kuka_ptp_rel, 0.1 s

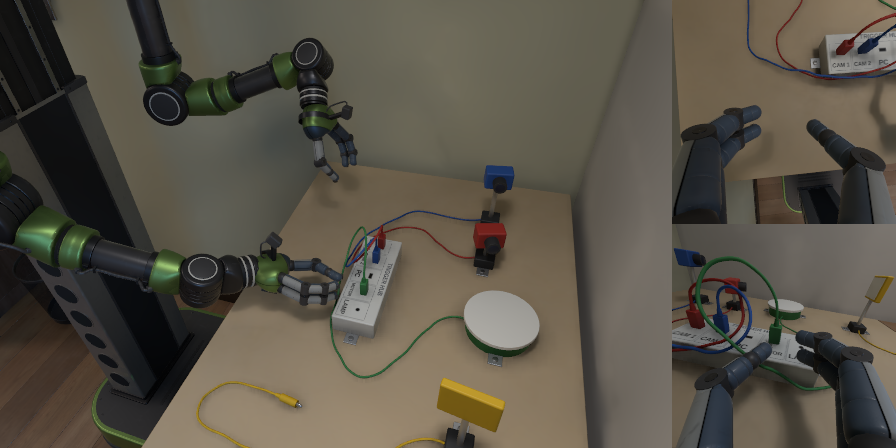R joints -13 -13 83 94 -34 -20, 547 -62 70, 98 14 -13, 16 -96 22, 26, tips 0 -22 146, 12 21 146, -12 21 146. L joints 15 -8 117 48 -101 70, 475 218 137, 42 -7 -90, -16 -99 0, 50, tips 0 34 146, 12 -33 147, -12 -33 147. Torso joints 717. Base. Camera 778 -610 705, -28 72 -64, 94 32 -5

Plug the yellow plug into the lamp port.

R: PTP_REL {A1 2.91, A2 -0.83, A3 2.12, A4 -4.93, A5 -5.21, A6 0.92}
R: GRIP(25.1)
L: GRIP(50.1)
